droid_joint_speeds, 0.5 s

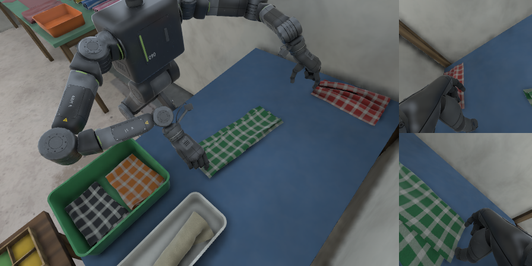R joints 64 58 -84 127 22 -73 80, 442 -204 36, 12 -1 -99, 99 -3 12, 35, tips 15 13 125, 15 81 126, 7 43 74, -10 40 66, -21 39 59. L joints 67 55 -62 97 48 -73 51, 569 314 107, 0 0 -100, -98 -18 0, 48, tips 15 -4 124, 15 -89 125, 6 -44 74, -10 -41 66, -21 -39 59. Torso joints 271. Base. Camera 778 -454 740, -48 39 -79, 74 66 -12

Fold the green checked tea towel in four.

[0.09, -0.06, -0.02, -0.04, 0.25, -0.18, 0.08, 0.73, 0.000, 0.008, -0.001, 0.000, -0.012, -0.001, -0.002, 0.000, -0.001, -0.002, 0.001, -0.002, 0.002, 0.000, -0.002, 0.00, 0.00, 0.00, 0.00, 0.00, 0.00, 0.00, 0.50, 0.000, 0.000, 0.000, 0.000, 0.000, 0.000, 0.000, 0.000, 0.000, 0.000, 0.000, 0.000, 0.000, 0.000, 0.000, -0.001, 0.000, 0.000, 0.000]
